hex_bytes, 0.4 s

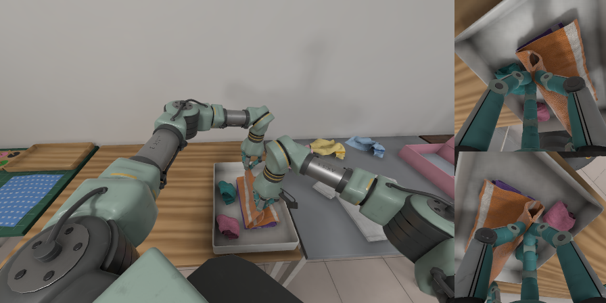R 111 520 338, -14 99 -2, -98 -14 -10, 1, tips 0 -16 147, 6 2 148, -3 0 148. L 87 528 540, -14 99 -1, 99 14 10, 1, tips 0 15 147, 7 -2 148, -3 -1 148. Base. Head 37 39. Camera 1440, 0 63 77, 100 0 0

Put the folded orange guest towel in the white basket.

80972085479F7FB7FEE118008008008008008008008008007F78D9847858801800E0E800800800800800800800800800800800800800800
